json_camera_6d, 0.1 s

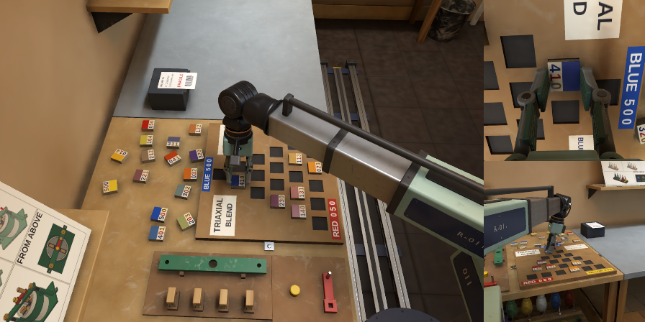R -10 43 978, -1 80 59, -100 -3 3, 35. Base. Camera 842, 0 -60 -80
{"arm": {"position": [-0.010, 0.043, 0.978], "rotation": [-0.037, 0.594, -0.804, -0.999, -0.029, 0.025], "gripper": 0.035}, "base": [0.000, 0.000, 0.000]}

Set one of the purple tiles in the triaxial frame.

{"arm": {"position": [-0.010, 0.046, 0.982], "rotation": [-0.035, 0.601, -0.799, -0.999, -0.034, 0.018], "gripper": 0.050}, "base": [0.000, 0.000, 0.000]}
